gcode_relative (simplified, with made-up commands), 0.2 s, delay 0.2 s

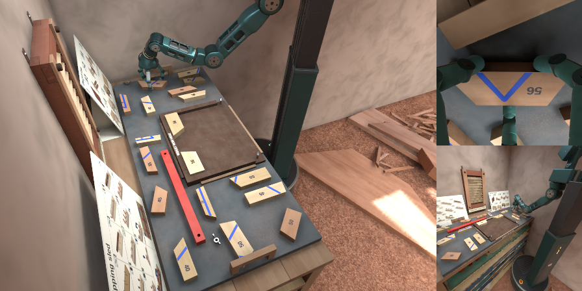R 622 67 47, 0 0 -100, -91 42 0, 70, tips 0 -42 152, 36 21 152, -41 24 153. Base. Camera 199 1278 872, 5 -69 -72, -100 -7 1

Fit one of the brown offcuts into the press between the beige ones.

G91 G1 X0.0 Y0.0 Z2.7 A0.0 B0.0 C0.0 S52.6
